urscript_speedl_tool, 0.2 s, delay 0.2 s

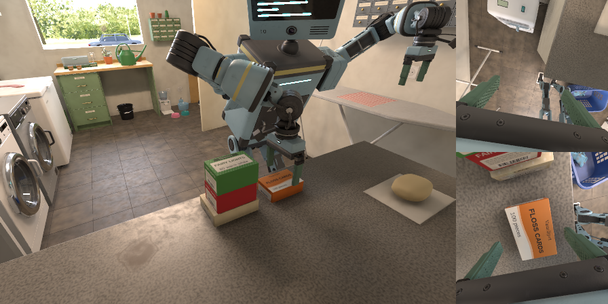R 157 402 605, -1 100 0, -47 0 88, 110. L 703 208 929, 0 100 0, -88 0 -47, 110. Camera 1376, -1 48 88, 100 2 0

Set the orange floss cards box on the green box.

speedl(in_tool([0.002, 0.006, 0.103, 0.00, 0.00, 0.00]), a=5) # right
rq_move(0) # right
speedl(in_tool([0.000, 0.000, 0.000, 0.00, 0.00, 0.00]), a=5) # left
rq_move(0) # left
